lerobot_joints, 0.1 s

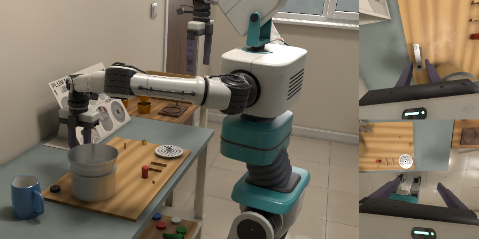R joints 134 38 -97 109 129 -98 72, 345 -140 356, 0 0 -100, 0 -100 0, 128. L joints 98 37 -115 70 -77 74 -51, 568 289 77, 0 0 -100, -98 -18 0, 42. Torso joints 380. Base. Camera -384 1357 738, 44 -83 -34, -87 -49 5
{"right_j1.pos": 133.7, "right_j2.pos": 37.9, "right_j3.pos": -96.9, "right_j4.pos": 108.7, "right_j5.pos": 129.1, "right_j6.pos": -98.1, "right_j7.pos": 71.6, "right_grip.pos": 100, "left_j1.pos": 98.2, "left_j2.pos": 37.1, "left_j3.pos": -114.6, "left_j4.pos": 69.6, "left_j5.pos": -76.5, "left_j6.pos": 74.3, "left_j7.pos": -50.7, "left_grip.pos": 33, "t1.pos": 379.8, "forward.pos": 0.0, "left.pos": 0.0, "turn_left.pos": 0.0}

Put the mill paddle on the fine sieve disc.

{"right_j1.pos": 133.7, "right_j2.pos": 37.9, "right_j3.pos": -96.9, "right_j4.pos": 108.7, "right_j5.pos": 129.1, "right_j6.pos": -98.1, "right_j7.pos": 71.6, "right_grip.pos": 100, "left_j1.pos": 98.2, "left_j2.pos": 37.1, "left_j3.pos": -114.6, "left_j4.pos": 69.7, "left_j5.pos": -76.6, "left_j6.pos": 74.3, "left_j7.pos": -50.7, "left_grip.pos": 1, "t1.pos": 379.8, "forward.pos": -0.1, "left.pos": 0.0, "turn_left.pos": 0.0}
